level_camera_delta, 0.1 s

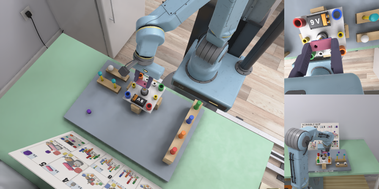R -12 687 368, -20 92 -32, -86 -1 50, 39. Camera 852, 1 91 41, 100 -1 0

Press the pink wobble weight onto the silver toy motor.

R500500500500500500461
